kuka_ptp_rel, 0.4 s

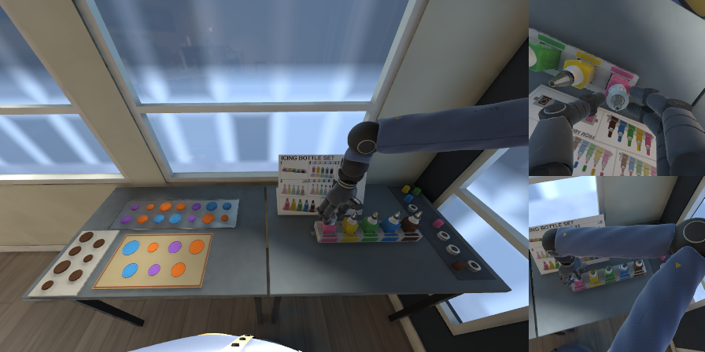R joints 108 36 -117 124 -69 3 50, 620 -159 927, 0 0 -100, -56 83 0, 37, tips 0 -31 176, 15 29 178, -15 29 178. Torso joints 704. Base. Camera 139 13 1527, 73 17 -66, 23 -97 0

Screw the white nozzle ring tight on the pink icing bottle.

PTP_REL {A1 1.07, A2 -0.60, A3 -1.53, A4 -0.07, A5 1.41, A6 0.30, A7 -40.49}
GRIP(37.1)
